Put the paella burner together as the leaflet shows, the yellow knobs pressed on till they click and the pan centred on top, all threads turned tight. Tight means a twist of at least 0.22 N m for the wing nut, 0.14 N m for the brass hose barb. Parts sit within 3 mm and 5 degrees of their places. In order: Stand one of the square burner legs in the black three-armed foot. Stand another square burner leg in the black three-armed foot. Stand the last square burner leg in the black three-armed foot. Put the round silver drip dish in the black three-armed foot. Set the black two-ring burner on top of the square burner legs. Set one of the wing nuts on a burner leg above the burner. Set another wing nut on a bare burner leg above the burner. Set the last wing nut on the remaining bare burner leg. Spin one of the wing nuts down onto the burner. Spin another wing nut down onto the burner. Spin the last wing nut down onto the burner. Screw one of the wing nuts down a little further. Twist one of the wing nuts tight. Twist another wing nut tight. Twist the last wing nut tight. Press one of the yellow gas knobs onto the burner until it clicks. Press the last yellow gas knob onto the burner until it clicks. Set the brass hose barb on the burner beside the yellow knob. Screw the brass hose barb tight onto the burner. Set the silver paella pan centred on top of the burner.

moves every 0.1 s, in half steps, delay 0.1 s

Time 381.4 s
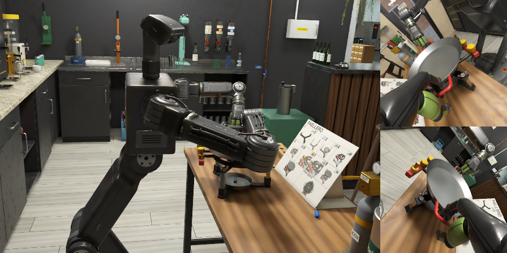C516 R561635595516599499499501600022t515528624i524566626m506563625r490542565l478540559e551593495 L559638689495600499499501600020t515471624i524434625m506438624r490460565l478460557e491591709

R496480499m500506501r500499501 L500478494t500501500m501491502l500500502
R494462500m500506501 L500460494m501491502l500500502
R493450499 L500448494e506476502
R493444496t500495500i500505500m500504500e507466504 L495444496t500507500i500494500m500494500e503478503
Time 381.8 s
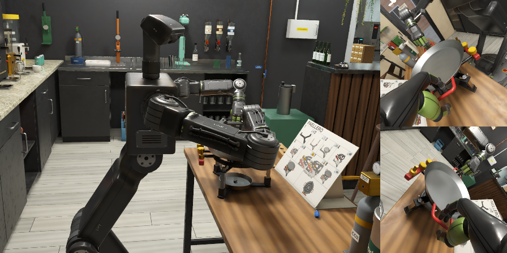C516 R560630595516599500499501600025t515528625i524566626m506569626r490540566l479540559e552591496 L559633689495600499499501600025t515472624i524434625m507429626r490460566l478461559e491590709

R488438492t500483500i500517500m500514500 L490436494t500518500i500482500m499486499e500482503
R485432487t500482500i500517500m500514500 L485432490t500517500i500483500m499488499e496478505
R479430482i500512499m500510499 L478430486
R476430479 L473428485
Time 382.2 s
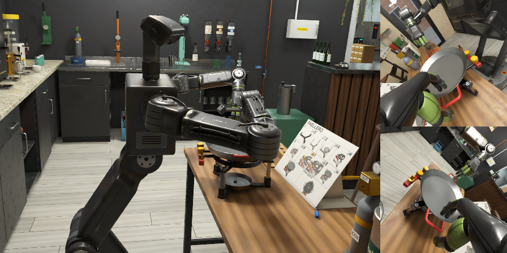C516 R557615593516599500499501600057t515511625i524583626m506583626r490540566l479540559e553582495 L556618687495600499499501600057t515489624i524417625m506416625r490460566l478461559e490584711

R477438480 L475436486
R483454486 L481454489
R491476492 L490476494
R498492496
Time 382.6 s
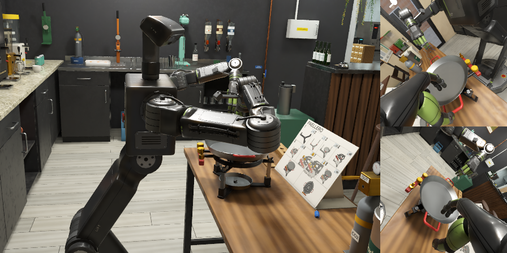C516 R554606590516599500499501600060t515509625i524584625m506584625r490540566l479540559e552577493 L552608685495600499499501600059t515490624i524416625m506416625r490460566l478461559e488581711

R500498497
hold
hold
hold
L497496495
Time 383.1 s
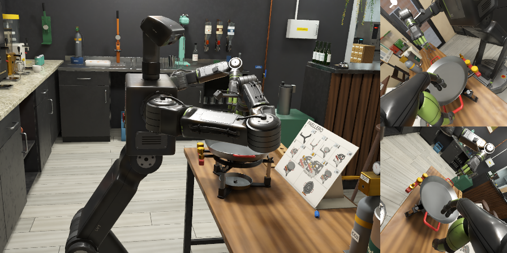C516 R554606590516599499499501600060t515509625i524584625m506584625r490540566l479540559e552577493 L553608685495600499499501600059t515490624i524416625m506416625r490460566l478461559e488581711

R497498495 L497496492
hold
hold
hold
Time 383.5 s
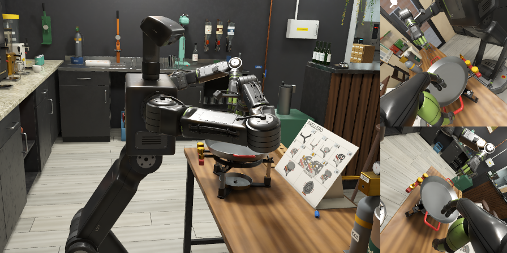C516 R554606589516599499499501600060t515509625i524584625m506584625r490540566l479540559e552577493 L552608685495600499499501600059t515490624i524416625m506416625r490460566l478461559e488581711

hold
hold
hold
hold
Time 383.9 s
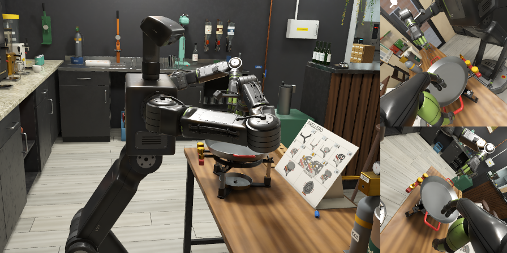C516 R554606589516599499499501600060t515509625i524584625m506584625r490540566l479540559e552577493 L552608685495600499499501600059t515490624i524416625m506416625r490460566l478461559e488581711

hold
hold
